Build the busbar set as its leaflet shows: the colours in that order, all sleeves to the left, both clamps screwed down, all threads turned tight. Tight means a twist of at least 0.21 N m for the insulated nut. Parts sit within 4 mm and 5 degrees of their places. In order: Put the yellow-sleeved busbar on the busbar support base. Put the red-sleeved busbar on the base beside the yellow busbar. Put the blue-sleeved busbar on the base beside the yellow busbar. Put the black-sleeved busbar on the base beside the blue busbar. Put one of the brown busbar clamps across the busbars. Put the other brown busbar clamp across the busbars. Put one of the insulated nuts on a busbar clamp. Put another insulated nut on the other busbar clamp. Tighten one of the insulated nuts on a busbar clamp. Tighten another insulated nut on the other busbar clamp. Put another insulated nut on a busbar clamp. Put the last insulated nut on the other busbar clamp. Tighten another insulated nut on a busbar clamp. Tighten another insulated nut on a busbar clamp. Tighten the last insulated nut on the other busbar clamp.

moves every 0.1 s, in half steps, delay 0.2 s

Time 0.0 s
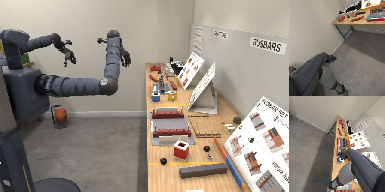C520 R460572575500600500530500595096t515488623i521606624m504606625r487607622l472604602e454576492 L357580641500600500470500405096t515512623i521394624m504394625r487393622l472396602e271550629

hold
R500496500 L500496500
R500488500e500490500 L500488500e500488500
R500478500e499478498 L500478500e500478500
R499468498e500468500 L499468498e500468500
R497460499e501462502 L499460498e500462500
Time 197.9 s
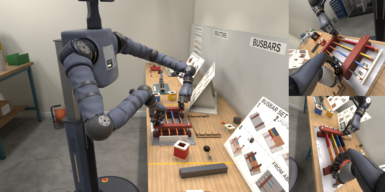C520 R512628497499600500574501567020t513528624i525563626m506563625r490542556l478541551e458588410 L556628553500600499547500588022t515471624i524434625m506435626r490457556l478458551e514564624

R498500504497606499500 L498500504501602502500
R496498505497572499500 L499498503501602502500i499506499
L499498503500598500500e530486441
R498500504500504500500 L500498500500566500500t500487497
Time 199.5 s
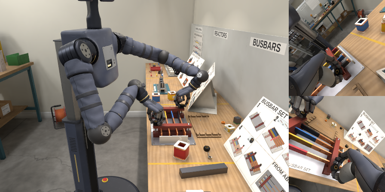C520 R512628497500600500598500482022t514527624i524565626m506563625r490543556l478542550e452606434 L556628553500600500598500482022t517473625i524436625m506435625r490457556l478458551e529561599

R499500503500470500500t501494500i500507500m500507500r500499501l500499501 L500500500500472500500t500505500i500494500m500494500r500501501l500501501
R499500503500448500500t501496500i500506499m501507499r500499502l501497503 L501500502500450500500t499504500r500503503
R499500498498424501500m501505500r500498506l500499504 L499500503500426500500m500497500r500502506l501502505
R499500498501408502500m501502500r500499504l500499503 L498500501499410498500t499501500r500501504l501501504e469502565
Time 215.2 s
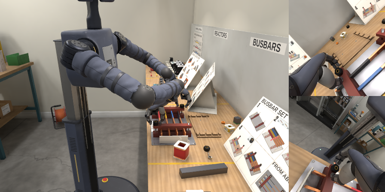C520 R511628498499600500400499508036t515522624i524572626m506573626r490540566l478539560e496568435 L556628553500600499401500513036t515479624i523428625m507428625r490460566l478461560e502570632

L501500502
hold
Ri500498500m500499500 Lt500499500m500501500
R499500498500508500500t500504500i500494500m500494500 L500500500500498500500t500495500i500504500m500505500
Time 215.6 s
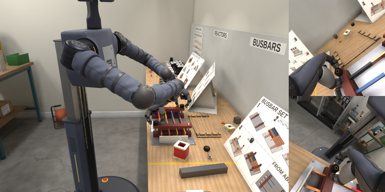C520 R512628498499600500400499507036t515522624i524572626m506573626r490540566l478539560e496568435 L556628553500600500400500507036t515479624i523428625m507428625r490460566l478461560e502572631

R501500502500520500500i500494500 L498500501500494500500
R501500502500518500500t500504500i500494499m500494499 L498500501500494500500t500495500i500504500m500505500
R500500500500508500500t500504500i500494499m500494499 Lt500496500i500504500m500505500
Ri500497500 Lt500496500i500504500m500506500
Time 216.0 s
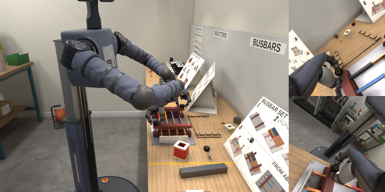C520 R512628498499600500401499516027t515525624i524567626m506567626r490540566l478539560e495569433 L556628553500600500400500504027t515474624i523432625m507432625r490460566l478461560e502572630

Rt500501500i500499500m501500500 Lt500499500i500499500m500501499
Rt500507498i499497499m500498499r500500499l500500499 Lt500493498i500502499m499504498r500500499l501500499
Rt501514496i499493497m500495497r500500497l501500497 Lt501487496i499505498m499507497r500500497l501500497
R500500500500514500500t501516495i498492497m500492497 L500500500500514500500t501483495i499508498m499509497
R500500500500536500500r500500497l501501497 L500500500500536500500r500500497l501500497
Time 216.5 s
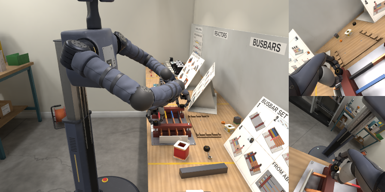C520 R512628498499600500402499518023t515527624i524565625m506565625r490540565l479539558e495569433 L556628553500600500400500504023t515471624i523433625m506434625r490460565l479461558e502572630

R500500500499560498500t502515496i499491498r500500497e471506457 L500500500500560500500r500500497l501499497
R497500499499580498500t502512497i499492498r500500497l500500498 L499500498500580500500r500500497
R499500498500592500500t502510498i499494499m499494498r500500497l500500498 L497500499498586501500r500500497l500500498
R499500498502596499500t503512497i499494499m499494498r500500497l500500498 L497500499498582501500i499508498r500500497l500500498
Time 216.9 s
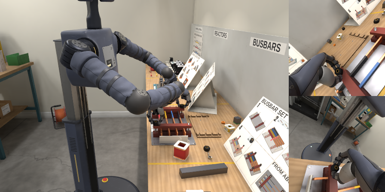C520 R512628498500600499418500557022t514528624i524564625m507565625r490540561l479540555e489571425 L556628553500600501411500545021t515471624i523434625m505435625r490460561l479460555e500565636

R499500498502598499500t503515496i499493498m499493497l500501498e436506434 L497500499500576500500
R499500498500598500500t503516496i499492498r500501498l500501498 L497500499500568500500
R497500499500596500500m500492498l500501498 L498500501500566500500r500499498l500499499
R496500501501592497500t504515496m500493498r500501498 L498500501500568500500
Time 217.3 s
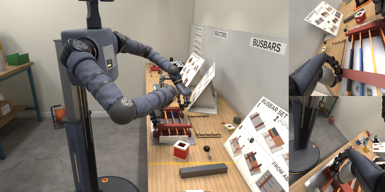C520 R512628498499600499470500595021t514528624i524564625m506564624r490540558l479541553e479573414 L556628553500600500445500583021t515471624i523434625m505435625r491460558l479460553e501558638

R496500501499586498500i498491497r499501499l500501499 L496500501500572500500
R496500501500582500500 L496500501498580501500r499499499l500499499
R496500501500584500500 L496500501498588501500e542516455
R495500503499590498500t505515496r500502499 L496500501500596500500
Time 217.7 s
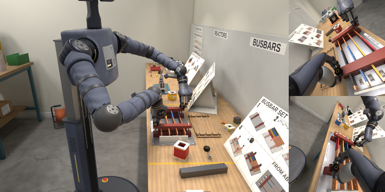C520 R512628498499600500544501590020t513528624i524564625m506564625r490542556l478542551e465577406 L556628553500600500502500600021t515470624i523433625m505435625r490459557l479459551e508559633

R495500503499596498500 L497500502502602499500r500498500
R497500502499600498500 L497500502500602500500
R497500502497600499500 L497500502500602500500e554500423
R498500504497600499500 L497500502502602499500e552486424
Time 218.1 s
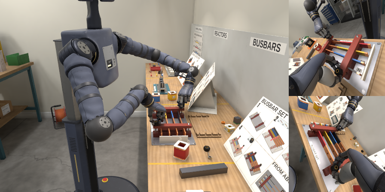C520 R512628497499600500588500548020t514528624i524564625m506564625r490543556l478542551e458588411 L556628553501600499562500578021t514470624i523434625m505435625r490458556l478459551e516562623

R496500505497588499500 L498500504503602501500
R496498505497550499500 L498500504503600501500
L498498504502588499500e524488450
Rt506515496 L498498504502550499500
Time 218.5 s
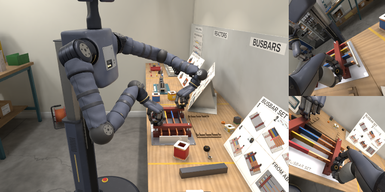C520 R512628497500600500599500483020t514529624i524564625m506564625r490543556l478542551e456603429 L556629553500600499599500512021t514471624i523434625m505435625r490457556l478459551e527561606

R498500504500500500500
hold
hold
R498498504498496501500t503510497i499494498m500496498 L499500506500496500500t502489497i499505499m501505498
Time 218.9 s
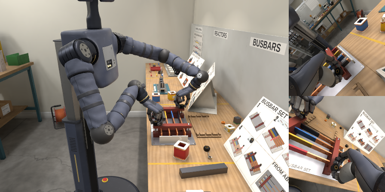C520 R512628497500600500598500480020t515528624i524564625m506563625r490543556l478542551e456604432 L556628552500600500598500480021t514471624i523434625m505435625r490457556l478459551e530559599

R498498504498494501500t501502500i500499500m500499500 L499500506500494500500t501497500i500501500m500501500
R498500504500494500500t500499500i500501500m500501500 L499500506500494500500t500501500i500499500m500499500
R498500504500492500500t500498500i500502500m500502500 L501500504499490498500t501502500i500497500m500498500
R498500504500478500500t500497500i500503500m500503500 L499500503499474498500t501503500i500496500m500496500
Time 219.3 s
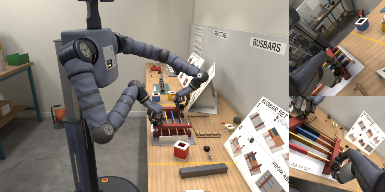C520 R512628497500600499598500483022t515527624i524565625m505564625r490543556l478542551e456604431 L556628553500600500598500482023t513472624i523434625m505435626r490457556l478459551e530559599

R499500503500456500500t500495500i500505500m500506500r500499501l500500501 L499500503500456500500t501505500i500494500m500494500r500500501l500500501
R501500502501430502500i500505500m501507500r500498504l501498503e505452429 L500500500500432500500i500497500r500501502l500501503
R499500498501410502500r500499503l501498506 L499500498500410500500t501503500r500503504
R498500497500402500500m501502500r500499506l500499503 L499498498497400499500m501499499r500501503l501502505e463502573
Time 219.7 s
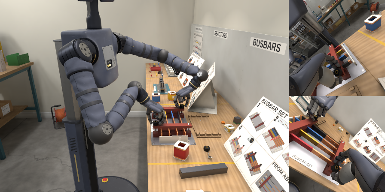C520 R512628498499600499599501516033t514523624i524571625m505571625r490542557l478541552e456598421 L556629553500600501599500515034t514478624i523428625m505428626r490457557l478459552e527561605

R499500498500400500500l501498503 L500500500497400499500i501500500r500502504l500500503
R500498500501400502500m500499500r500500503l501499503 L499500503499400498500r500502503l500500503
R502498499501402502500r500500502l501499503 L500500500499398498500i500499500r500502503l500500502
R503498498503408501500r500500502 L500498500497398499500r500500502e447480572
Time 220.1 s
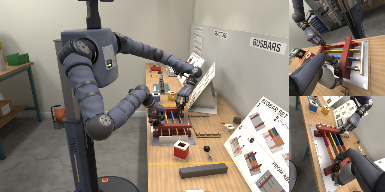C520 R511628498499600498561502579036t514522624i524572625m506573625r490541563l479539557e462582407 L556629553500600501561499579036t515479624i524428625m506427625r490460562l478460557e518561621

R502500496503410501500l500500501 L500498500497400499500l500500501
R501500497501410502500r500499501 L499498498499410498500r500499501l501500501
R502500499501410502500r500499501 L499500498500422500500r500499501
R502500499501406502500 L499500498500430500500r500499501
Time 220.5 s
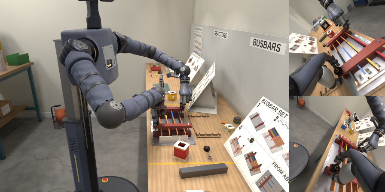C520 R511628498500600499496501600035t514522624i524572625m506572625r490541565l479539559e473571408 L556629553500600501492499600036t515479624i523428625m506427625r490460564l478460558e507557634

R500500500501402502500 L499500498499436498500r500500501l500501501
R500498500500400500500 L499498498497438499500
R498500501500398500500 L497498499498438501500
R500500500500398500500 L500500500500430500500e486532500
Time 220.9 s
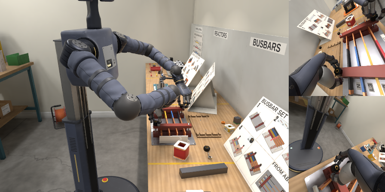C520 R511628497500600500430500571035t514522624i524572625m506572625r490540566l479539559e486570420 L556629553500600500445500584036t515479624i523428625m506427625r490460566l479461559e503555638

R500500500498402501500 L502500499502422499500
R500500500497430499500 L502498499502412499500
R502500499499468498500 L502498499499406498500
L502498499499430498500
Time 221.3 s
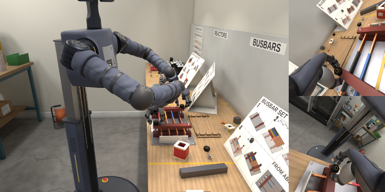C520 R511628498499600500401499516035t514522624i524572625m506572625r490540566l479539559e495568432 L555628553499600500412499548036t515479624i523428625m506427625r490460566l479461560e501561637

R499500498500498500500 L501498497502466499500
hold
hold
L499502503
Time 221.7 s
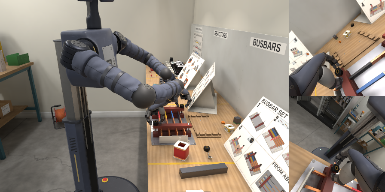C520 R511628497499600500400499507035t514522624i524572625m506572625r490540566l479539559e497567435 L556628553501600500400501508036t515479624i523428625m506427625r490460566l479461560e503570631

hold
Rt501502500i500497500m500498500 Lt500497500i500501500m500502500
R500500500500486500500t501504500i500495500m500495500 L500500500500516500500t500495500i500504500m500504500
R501500502500470500500i500495500e515486522 L498500501500534500500t500495500
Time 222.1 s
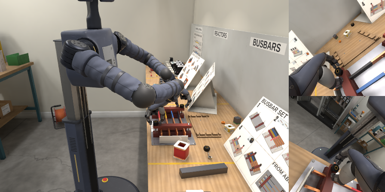C520 R511628498499600500400499507034t515522624i524572625m506572625r490540566l479539559e497567435 L556628553500600500400500508036t515478624i523428625m506428625r490460566l479461560e503570631

R501498502500474500500t500504500i499495500m500495500 L499500503500530500500t500495500i500504500m500504500
Rt500503500i500495500m500495500 Lt500496500i500504500m500504500
Rt500503500i500494500m500495500 Lt500496500i500504500m500504500
Rt500501500i500498500m500499500 Lt500501500i500499500m500504500
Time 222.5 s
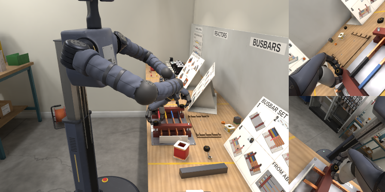C520 R512628498499600500400499491025t515526624i524566626m506566625r490540566l479539559e499565438 L556629553500600500403500526025t515472625i523432625m506433625r490460566l479461560e502566634

Rt500508498i499496498m500498498r500500499 Lt500495499i500501500m500501500
Rt501514496i498493497m500495497r500500497l500500498 L500500500498502501500t501488497i500505499m500503499r500499498l500499498
R500502500499518498500t502517495i498491497m500493497l501500497 L499500498498518501500t502486496i499506499m500505498r500500497l501500497
R500500500500540500500r500500497 L499500498500540500500t501488497r500500497l501499497
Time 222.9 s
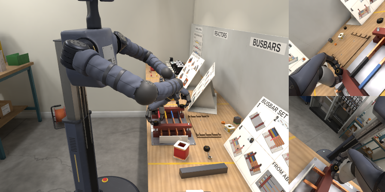C520 R511628498499600500400499492023t515527624i524565625m506565625r490540565l479539559e499565438 L556628553500600500403500526024t515472625i524432625m506434625r490460566l479461560e502566634

R500500500500566500500m499492498r500500497l501501497 L499500498501562502500t501487497i499507499m500506498r500500497l501499497
R499500498500590500500r500500497 L499502498501578502500i500507498r500500497e507452517
R499500498500602500500r500500497l500500498 L497500499500580500500t502486496i499508498m500507497r500500497l500500498
R499500498500602500500r500501497l500500498e441512424 L497500499500572500500t502485495i499508498m500508497r500500497l500500498e520456501
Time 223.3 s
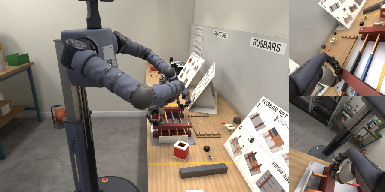C520 R512628498500600499408500539021t514528624i523564625m506564625r490540561l479540555e493569429 L556629553499600500424499565022t514470624i524433626m506434625r490460561l479460555e502559638

R497500499501600497500 L497500499500564500500t503483495i499509498l500500498
R497500499501598497500 L497500499500562500500r500499498l500499498
R497500499500594500500t504515496r499501498l500501499 L496500501500564500500t502484495l500499498
R497500499500588500500 L496500501498570501500r499499498
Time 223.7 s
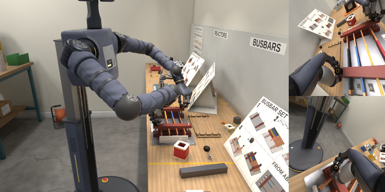C520 R512628498500600499453501588020t513528624i523564625m505563625r490541558l479540553e483571417 L556629553500600501459499591021t515470624i524433625m507434625r491460558l479460553e505553637

R496500501502582499500e443520469 L496500501498576501500e531512467
R496500501499584498500t505515496r500501499l500501499e441534480 L496500501500588500500
R496500501499590498500 L496500501500600500500t503484495m499509497r500498499l500499499
R494500502499596498500 L496500501501606502500
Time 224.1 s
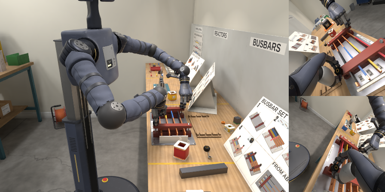C520 R512628498499600499525501597020t513528624i523564625m505563625r490542556l478541552e468576406 L556629553501600500522500598021t514470624i524433626m507434625r490459556l478459551e513555630

R494500502499600498500 L494500502502604499500
R495500503499602498500 L495500503502604499500e551500422
R495500503499606498500 L495500503502608499500
R497500502499610498500 L496500505502608499500
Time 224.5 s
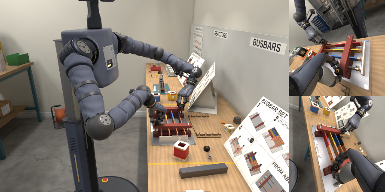C520 R512628497499600500584501554020t514529624i523564625m505563625r490542556l478541551e458589411 L556629553500600499585500553021t514471624i524434625m506435625r490457556l478458551e524558613

R498500504497608499500 L496500505503606501500e531490431
R496500505497576499500 L499498506503576501500
R496500505497534499500 L499498506502532499500
hold
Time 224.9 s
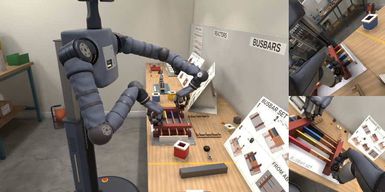C520 R512628497500600501599501488020t514529624i523564625m505563625r490542556l478541551e455602427 L556629552500600499599500488021t514471624i524435625m506436625r490457556l478458550e530557601

L499500506502500499500
hold
Rt505514497m501495498r500501500 Lt504483495i499506498m500505498
R498500504498496501500t502506499i499496499m500498499 L500500507502498499500t502492498i499503499m500502499
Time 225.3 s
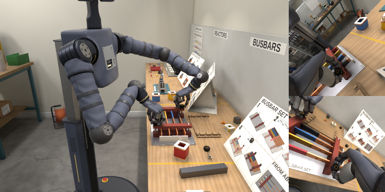C520 R512628497500600500598500480020t514529624i523564625m505563625r490542556l478541551e455604432 L556629552499600499598500480021t514471624i524435625m506436625r490457556l478458550e531557599

R498500504498494501500t500499500i500501500m499500500r500499500 L500500507502494499500t500501500i500499500m500499500
R498500504500494500500t500498500i500502500m500501500r500499500 L499500506t500502500i500498500m500499500
R498500504500494500500t500497500i500503500m500503500 L501500504501494497500t501502500i500497500m500497500
R498500504500482500500t500496500i500503500m500504500 L499500503501482497500t501503500i500496500m500496500
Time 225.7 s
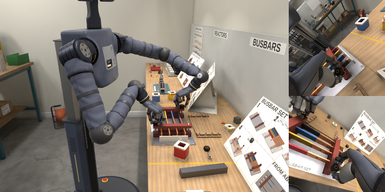C520 R512628497500600500598500483023t514527624i524566625m505564625r490542556l478541551e455604431 L555629553499600500598501483025t513474624i523434625m506434625r490457556l478458550e530557599

R499500503500464500500t500496500i500505500m500507500r500499502l500499502 L499500503500464500500t501505500i500495500m500494500r500501502l500501501
R500500500500438500500t501497500m501507500r500499506l501498505 L501500502500438500500r500502506l501502505
R500500500500414500500t501498500l500499504e511440416 L502500499500414500500t501502500r500501505l500502504e475504556
R499500498500402500500m501501500 L500500500500402500500m501500500r500501503l501502506
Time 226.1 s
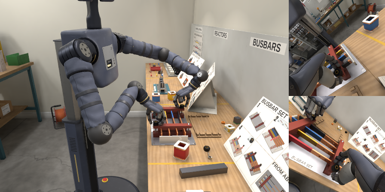C520 R512629498500600500599500511034t514523624i524571625m505572625r490541559l478540553e455600423 L556629553500600500599500511035t514478624i523428625m506428625r490459558l478459552e528558604

R501498497501400502500r500500502l500500502 L500500500499398498500r500500502
R500498500501400502500r500500502 L498500501499398498500r500500502l501501504e451494581
R502498499501402502500r500500502 L498498501499398498500r500500502l500500502
R502498499503406501500r500500502l500500502 L500498500499398498500r500500502
